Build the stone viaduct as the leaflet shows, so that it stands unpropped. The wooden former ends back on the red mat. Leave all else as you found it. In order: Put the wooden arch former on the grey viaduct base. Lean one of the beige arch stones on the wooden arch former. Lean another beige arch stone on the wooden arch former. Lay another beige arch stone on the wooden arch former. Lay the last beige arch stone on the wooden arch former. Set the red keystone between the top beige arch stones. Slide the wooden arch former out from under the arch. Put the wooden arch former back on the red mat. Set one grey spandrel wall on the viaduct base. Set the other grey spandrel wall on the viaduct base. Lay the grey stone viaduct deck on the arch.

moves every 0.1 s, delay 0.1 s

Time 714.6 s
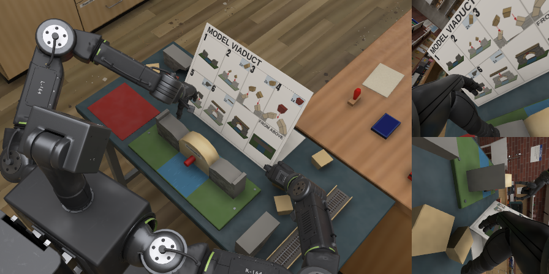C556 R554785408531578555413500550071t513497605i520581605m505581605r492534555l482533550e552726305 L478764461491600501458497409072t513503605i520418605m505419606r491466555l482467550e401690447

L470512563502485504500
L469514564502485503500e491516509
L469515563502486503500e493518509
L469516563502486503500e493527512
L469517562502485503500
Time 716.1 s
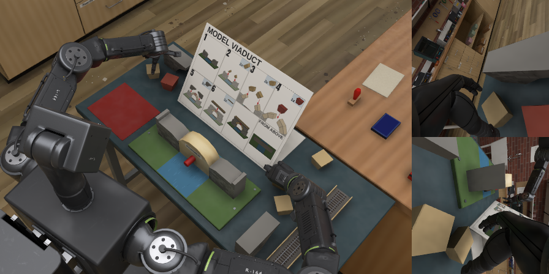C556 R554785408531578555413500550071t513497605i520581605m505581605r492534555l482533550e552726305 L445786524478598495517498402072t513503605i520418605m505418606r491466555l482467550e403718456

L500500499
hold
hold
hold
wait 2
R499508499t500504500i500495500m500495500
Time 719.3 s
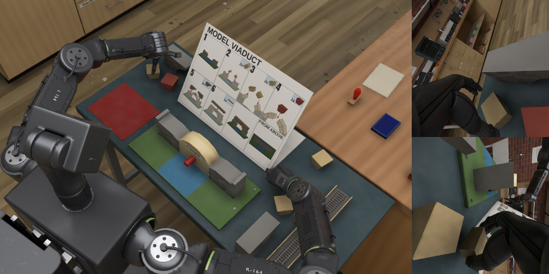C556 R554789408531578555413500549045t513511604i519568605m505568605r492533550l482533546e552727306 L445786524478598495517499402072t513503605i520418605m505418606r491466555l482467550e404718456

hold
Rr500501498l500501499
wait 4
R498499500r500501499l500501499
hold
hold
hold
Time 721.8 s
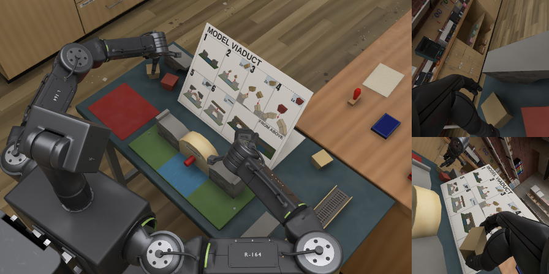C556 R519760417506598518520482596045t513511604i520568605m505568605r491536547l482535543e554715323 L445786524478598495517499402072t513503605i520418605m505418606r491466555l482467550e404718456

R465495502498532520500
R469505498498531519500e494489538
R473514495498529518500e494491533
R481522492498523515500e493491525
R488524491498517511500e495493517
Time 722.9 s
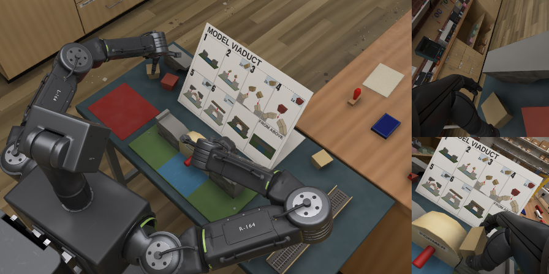C556 R504767415482597517569501572045t513511604i520568605m505568605r491536547l482535543e551708340 L445786524478598495517499402072t513503605i520418605m505418606r491466555l482467550e404718456

R499507499498500500500e498498506
R498510500t500520496e497496508
R498511501e497497509
R498510501e498498507
R498508500e499501506
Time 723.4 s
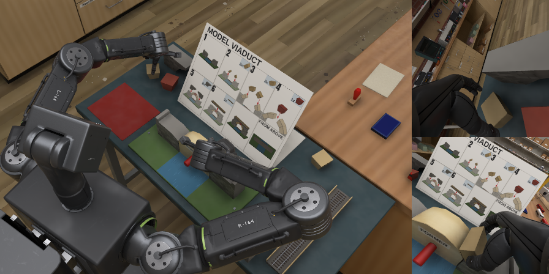C556 R504772415481597515569502572045t512511604i519568605m505568605r491536547l482535543e550707343 L445786525478598495517499402072t513503605i520418605m505418606r491466555l482467550e404718456

R499504500
hold
hold
Rt501516498i500492499m500492498 L500508498501501501500t499497500i500504500m500502500
Rt500505500i500497500m500497500 L501516497t499495500i500506500m500504500
Rt500499500i500501500m500501500 L501520497m500504500
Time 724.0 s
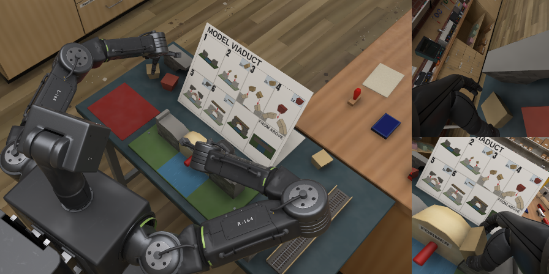C556 R504773415482597515569502572045t512511604i520568605m505568605r491536547l482535543e550707344 L445787524478598496517499401070t513502605i520419605m505419606r491466555l482467550e404718456

R499500499t500499500i500502500 L500519498t500497500m500501499e502518500
Rt500499500i500502500m500502500 L499513499t501490500i499505500m500505499r500500499l500500498
Rt500499500i500503500m500503500 Lt501500500i499500500m500502500r500501500l501500500
Rt500494500i500505500m500506500r500499501l500500501 Lt500502500i500499500
Rt500490500i500510500m500510500r500498503l501498502 Lr500500501l500500501
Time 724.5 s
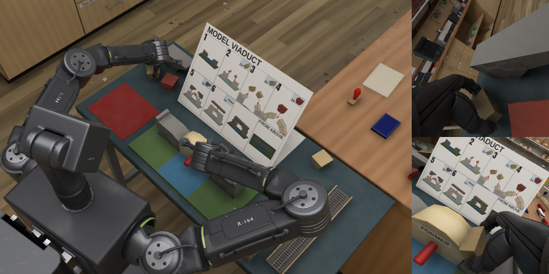C556 R504773415482597515569502572051t512508604i520571605m505572605r491536547l482535543e550707344 L445794524477597496517500401057t513494605i519426605m505425605r491466555l482467550e404723456

Rt501490500i500509500m500509500r500499505l500498504
Rl500499503 Li500499500
Rr500500502l500500502
Rr500500502l501500501
R500500499l501500501
Rr500500502l500500501
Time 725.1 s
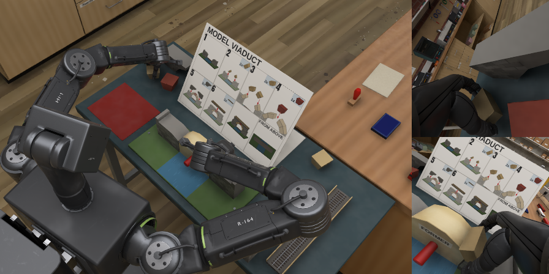C556 R504773415482597515569502572073t513496604i520581605m505582605r491534553l482533548e550707344 L445794524478597496517500401060t513497605i520424605m505424605r491466556l482467550e404723456

Rr500500502l500500501
R500499499l500500501
Rl501500501
Rr500500501l500500501
Rl500500501
R499493499 Lt500496500i500506500m500505500
R499480500
R508472496501501500500 Lt500496500i500505500m500505500
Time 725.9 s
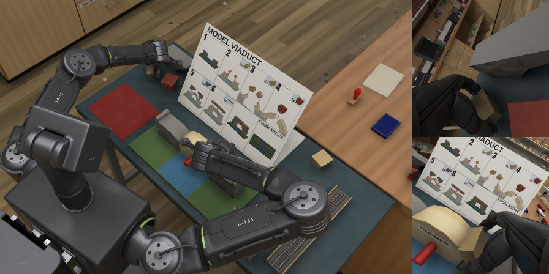C556 R504771415481597515569502572073t513496604i520581605m505582605r491534556l482533550e550706343 L445794524478597496517500401054t513495605i520428605m505428605r491466556l482467550e404723456

R525472489502502501500 Lt500496500i500505500m500505500
R543479482503503502500e508505443 Lt500496500i500505500m500505500
R556487480503504502500e508514435 Lt500501500i500505500m500505500
R563494482504504502500e504520438 Lt500497500i500501500m500501500
R566498486503504502500e501522446 Lt500488499i500504500m500503499r500500498l501500498
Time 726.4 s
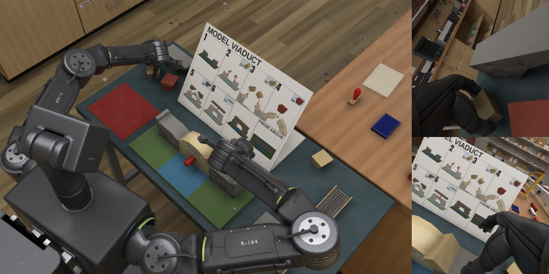C556 R521762410480596520572501569073t513496604i520581605m505582605r491534556l482533550e553708321 L445794524477597496517500401048t513494605i520433605m505433605r491466556l482467550e404723456

R567502490503504502500e498520458 L499499499t501479497i499507499m500506498
R567504495503504501500 Lt501479497i499509499m500509498r500500497l501500498
R567507500504504501500 Lt501479497i499512499m500512498l501500498
R567509505504505501500 Lt501480497i499512498r500500498
R565513511504505502500 Lr500500498l500500498
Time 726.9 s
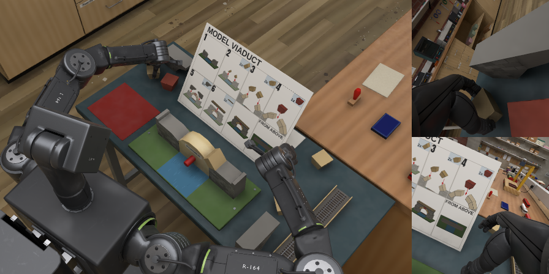C556 R550765409477594525576501565073t513496604i520581605m505582605r491534556l482533550e552716308 L445794524477597496517500401045t513491605i520433606m505433606r492466552l483467547e404723456

R563515517504505501500 Lr500500498l500500498
R560518523504505501500
R557521527504505501500e505497537 Lr500500498l500500498
R552525531504505501500e505500546 L499496499
R548528534504505501500 L499489499
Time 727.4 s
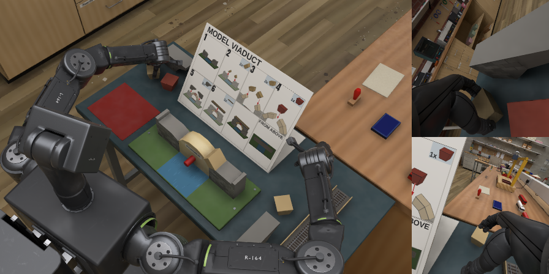C556 R576773419476592531580501560073t513496604i520581605m505582605r491534556l482533550e554716318 L445793524477597496517500401045t513491605i520434605m505433606r492467549l482467544e404723456

R539530531504505501500 L499482499r500499498l500499499
R529531523504504501500 L499478499
R518526514 L498480499
R508516507502502500500 L498486498
hold
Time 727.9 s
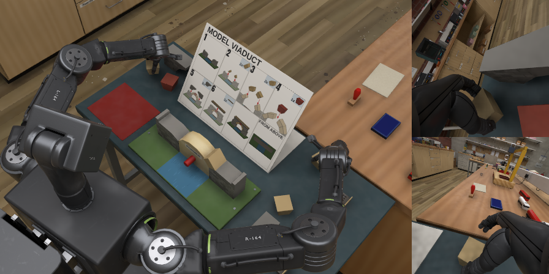C556 R588784429475590536583500557073t513496604i520581605m505582605r491534556l482533550e554721332 L445786524477597497516500401045t513491605i520434605m505433606r492466548l482466543e402719456

L499497499
hold
hold
hold
hold
hold
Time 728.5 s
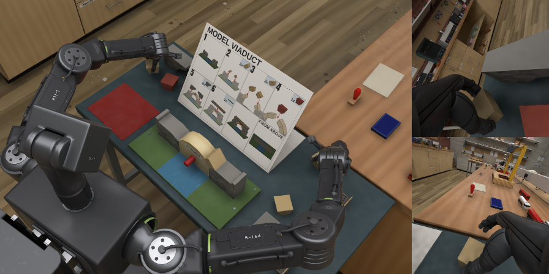C556 R588785429476590537583500556073t513496604i520581605m505582605r491534556l482533550e554722332 L445786524477597496517500401045t513491605i520434605m505433606r492466548l482466543e402719456

R497498500
hold
hold
hold
L501492492498505495500
L504484483497509490500
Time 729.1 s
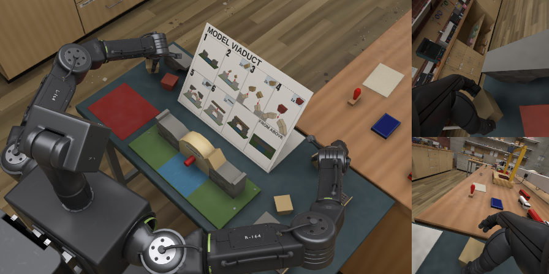C556 R588785429476590537583500556073t513496604i520581605m505582605r491534556l482533550e554722332 L446786523479598496515499401045t513491605i520434605m505433606r492466548l482466543e401718456

L509475471495513485500
L513470460495515484500
L516468452494516483500e459478497
L518469447494517483500
L519470445493516483500
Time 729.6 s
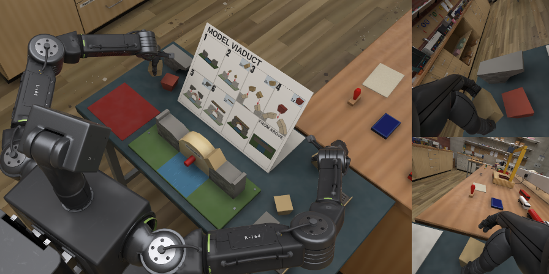C556 R588785429476590537583500556073t513496604i520581605m505582605r491534556l482533550e554722332 L452774508499600493493493401045t513491605i520434605m505434606r492466548l482466543e384709455

L520471444493516483500
L520473444493516483500
L520475443494516484500
L520477442494516484500e481498496
L520480441494516484500e484498496
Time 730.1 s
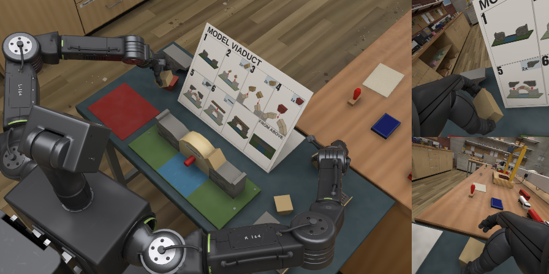C556 R588785429476590537583500556073t513496604i520581605m505582605r491534556l482533550e554722333 L462763484520596483468490406045t513491605i520434605m505434606r492466548l482466543e372707453

L520483440493516483500
L519486439493516483500
L519491439493516483500
L518498439493517482500
L516508442494517483500
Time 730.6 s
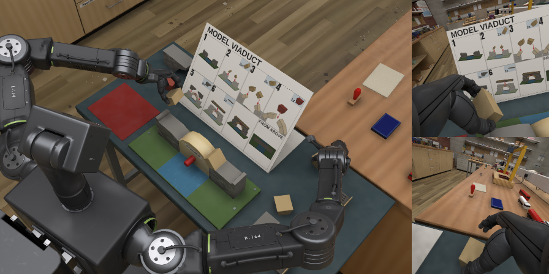C556 R588785429476590537583500556073t513496604i520581605m505582605r491534556l482533550e554722333 L472758459537587469445493417045t513491605i520434605m505434606r492466548l482466543e367710453

L512517448494515484500t502479497i500510499m499511497r500499499l500499499e500520503
L507523460495512487500
L503524472496509490500
L500517484
L499509492
